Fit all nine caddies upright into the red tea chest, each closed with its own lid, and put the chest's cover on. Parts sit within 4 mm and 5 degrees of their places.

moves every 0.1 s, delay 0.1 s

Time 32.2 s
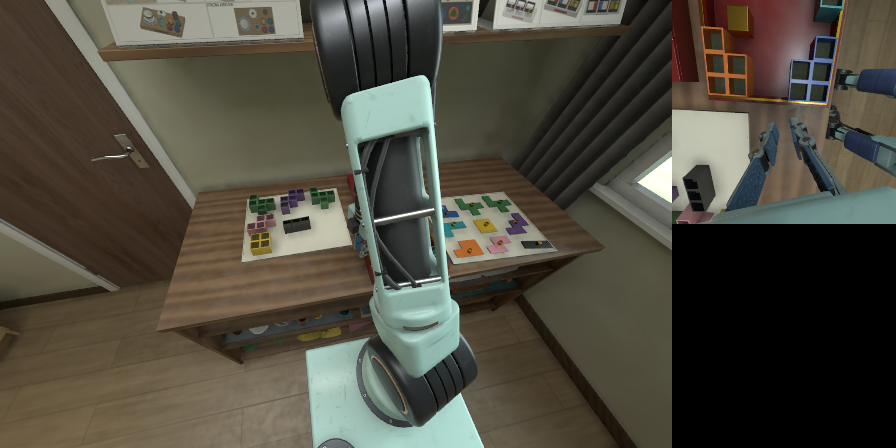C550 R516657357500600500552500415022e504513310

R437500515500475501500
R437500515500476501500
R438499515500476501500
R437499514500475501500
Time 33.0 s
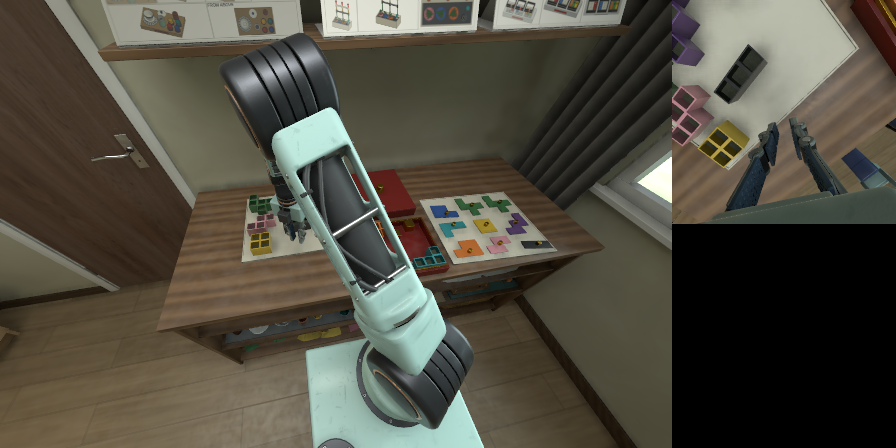C549 R462656371500600500596500472022e484524312

R441501514501477501500
R447502512501479501500e478526507
R455503511501483501500
R470506508500489501500
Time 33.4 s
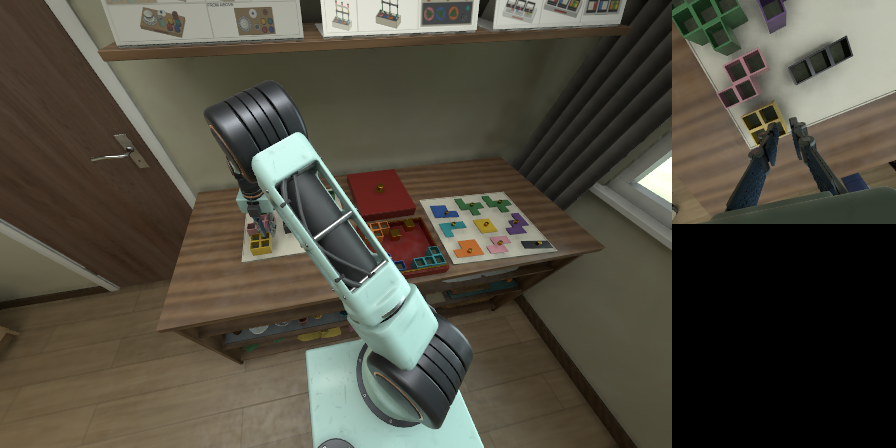C550 R437657377500600500600500507022e474535316

R484507504500494501500
R494505502501497501500
hold
hold
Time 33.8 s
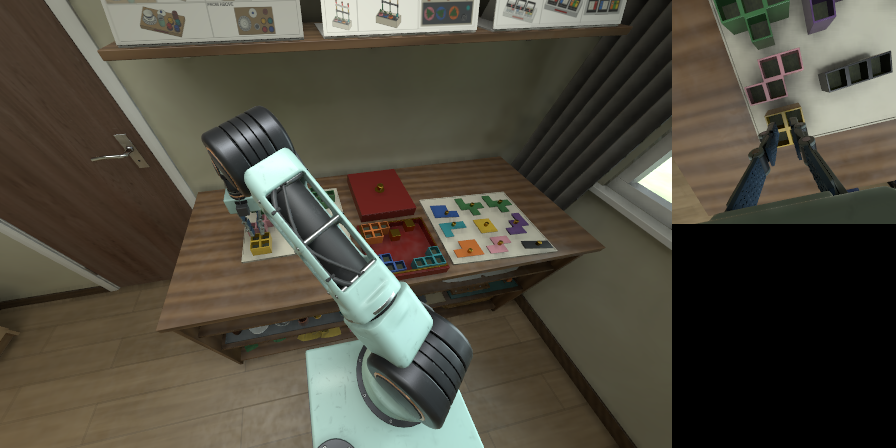C550 R428659379500600500598500519022e470541318

hold
hold
R502507501
R502514502
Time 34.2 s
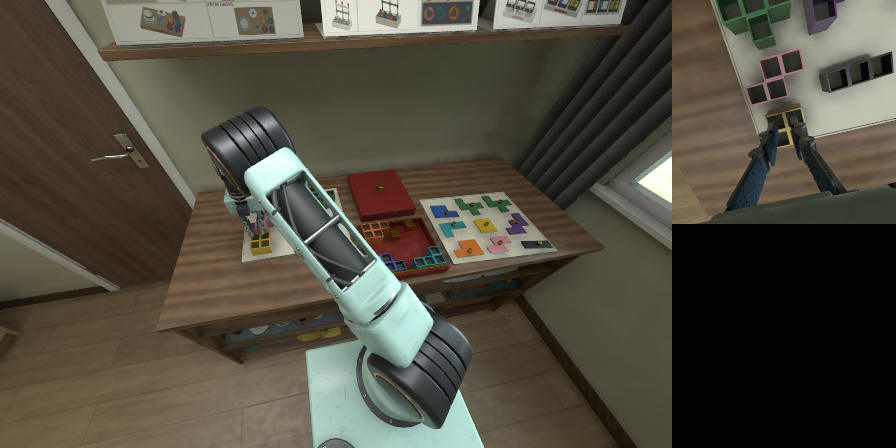C550 R428659379499600500598501519022e470541318

R502516501
R500513500
R500512500
R500511501
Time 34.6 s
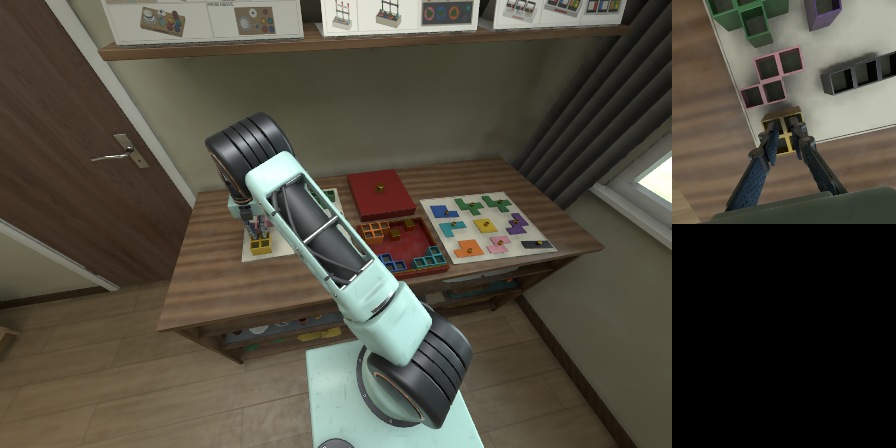C549 R428665380499600500598500519022e469544320

R500507500
hold
R500501500
R500501500500500500478
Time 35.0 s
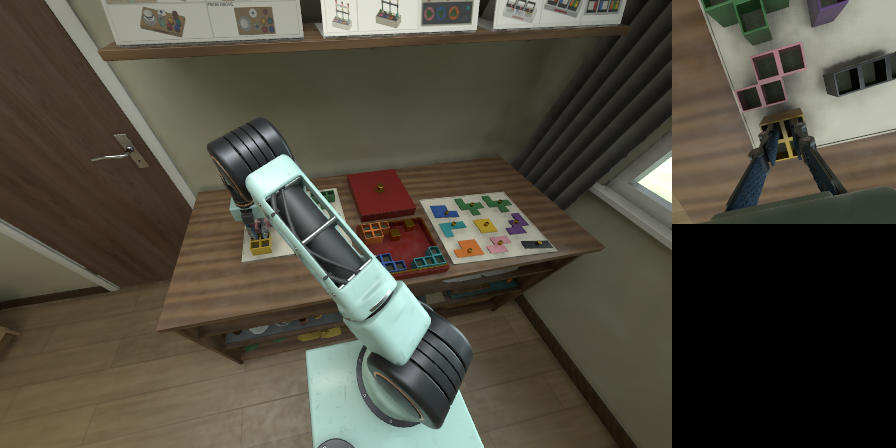C550 R428668380499600500598501519022e469546321

hold
hold
hold
hold
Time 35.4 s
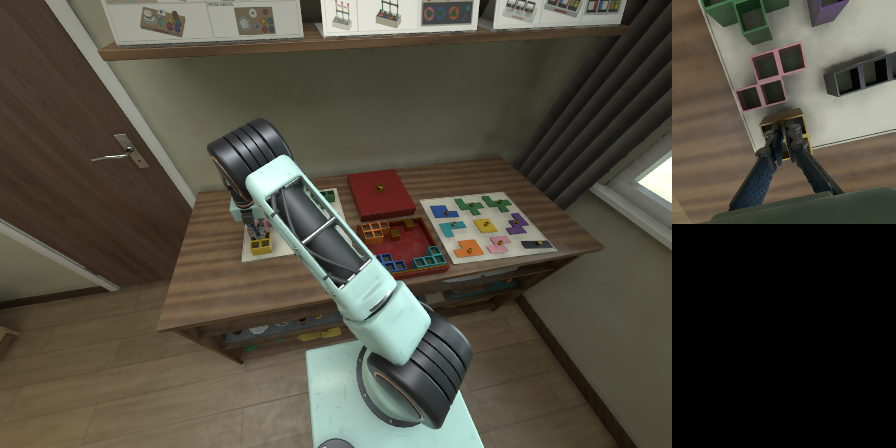C550 R428669380499600500598501519006e469546321

hold
hold
hold
R500489500
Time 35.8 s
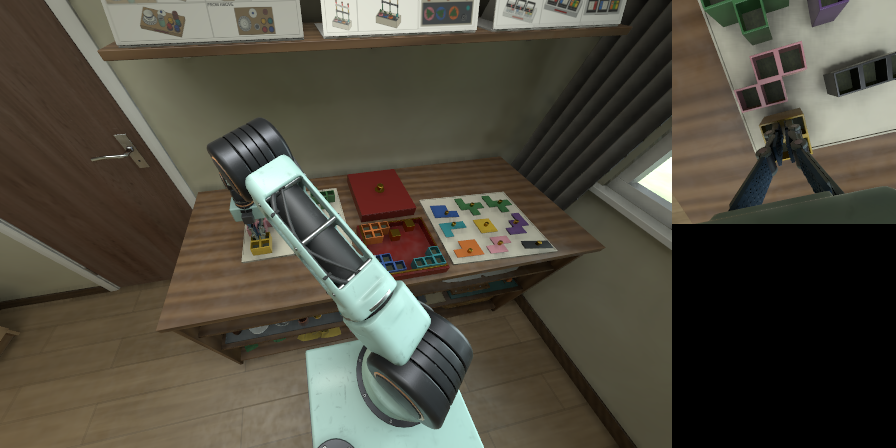C550 R428669380499600500598501519006e469546321

R500476500
R502464500
R508460499
R526468498
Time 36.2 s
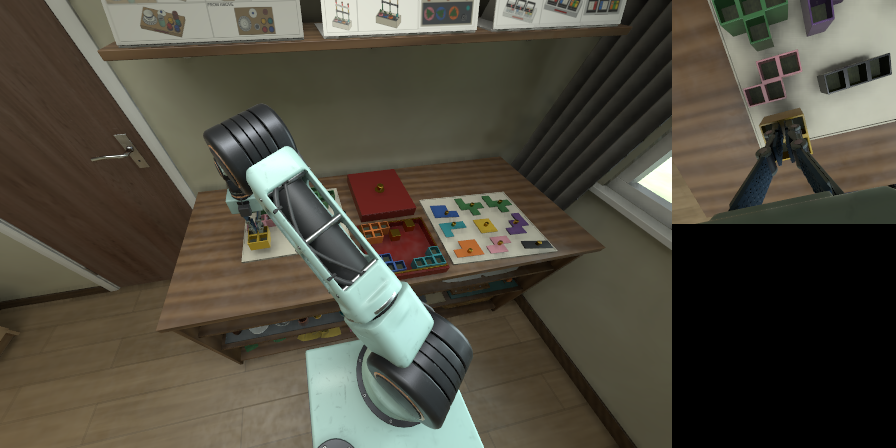C550 R429657380499600501598501519006e471541319

R546482497
R558493497
R562498496
R562500496499501499500
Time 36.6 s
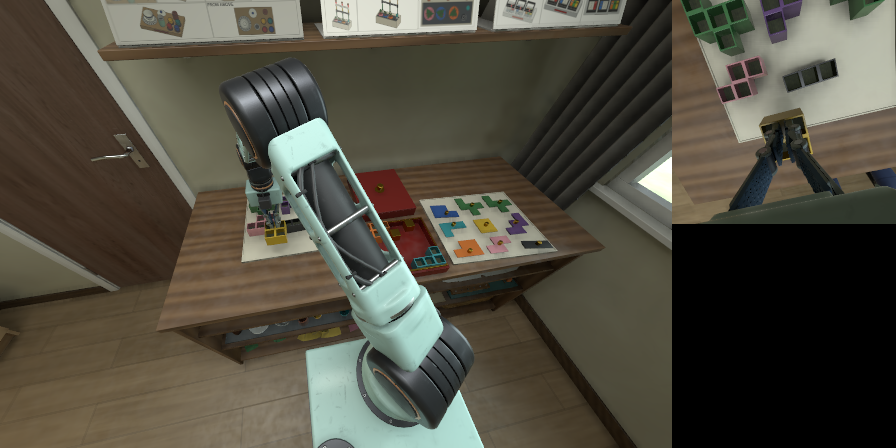C550 R449650378499600501598501519006e482528316

R564500496
R564500496
R564500496
R562500496
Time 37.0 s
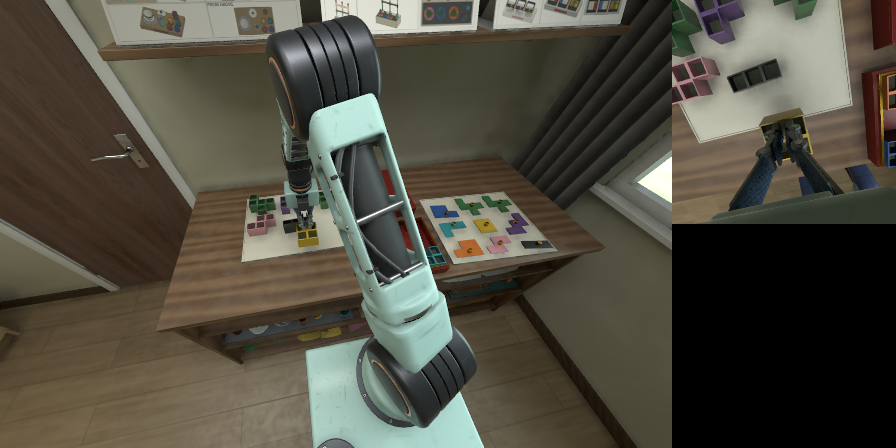C550 R477650376499600500598501518006e495520315

R562500496
R563500496
R563500496
R562500496
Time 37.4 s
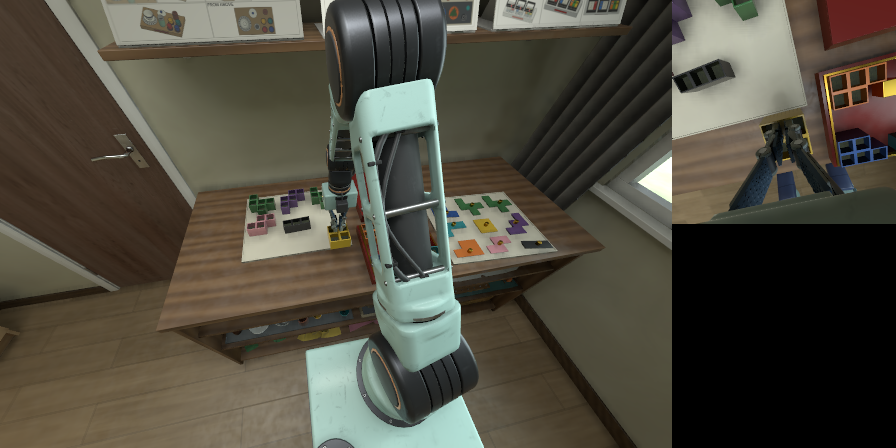C550 R505650374499600500598501518006e508515315

R561501496500501499500
R555502496
R545504497
R529506498
